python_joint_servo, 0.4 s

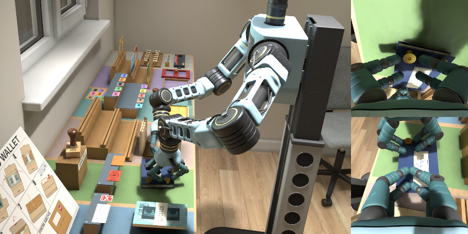R joints 29 6 -54 81 64 -68 30, 378 140 44, -18 68 -71, 97 25 0, 0, tips 18 -6 130, 19 7 130, -19 8 130, -19 -5 130. L joints 40 69 -77 120 59 -61 -101, 355 231 14, 7 -16 -99, 91 42 0, 29, tips 19 23 108, 19 -22 108, -19 -19 108, -19 20 108. Torso joints 710. Base. Camera 207 1393 795, 10 -90 -42, -99 -13 6
right.servo_j([0.501, 0.107, -0.947, 1.414, 1.119, -1.183, 0.529])
right.gripper.move(0.000)
right.move_thumb(0.018, -0.006, 0.130)
right.move_index(0.019, 0.007, 0.130)
right.move_middle(-0.019, 0.008, 0.130)
right.move_ring(-0.019, -0.005, 0.130)
left.servo_j([0.705, 1.198, -1.339, 2.093, 1.033, -1.065, -1.768])
left.gripper.move(0.029)
left.move_thumb(0.019, 0.023, 0.108)
left.move_index(0.019, -0.022, 0.108)
left.move_middle(-0.019, -0.019, 0.108)
left.move_ring(-0.019, 0.020, 0.108)
torso.move(0.710)
base.move(0.000, 0.000, 0.000)

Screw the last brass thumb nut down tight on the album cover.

right.servo_j([0.500, 0.106, -0.949, 1.409, 1.119, -1.179, 0.525])
right.move_thumb(0.018, -0.005, 0.129)
right.move_index(0.019, 0.003, 0.129)
right.move_middle(-0.019, 0.006, 0.129)
right.move_ring(-0.019, -0.003, 0.129)
left.servo_j([0.705, 1.203, -1.336, 2.099, 1.036, -1.064, -1.768])
left.gripper.move(0.030)
left.move_thumb(0.019, 0.023, 0.109)
left.move_index(0.019, -0.024, 0.109)
left.move_middle(-0.019, -0.023, 0.108)
left.move_ring(-0.019, 0.023, 0.109)
